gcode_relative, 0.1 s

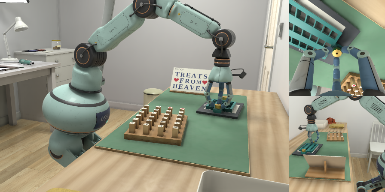R 585 -96 55, 1 0 -100, -7 -100 0, 29, tips 0 -22 146, 20 12 147, -20 10 147. Base. Camera 652 -1195 345, -31 92 -24, 94 33 3

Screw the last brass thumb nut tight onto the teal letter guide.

G91 G1 X0.0 Y0.0 Z0.0 A0.0 B0.0 C12.7 S30.6
M100 (middle) -0.6 1.1 0.0
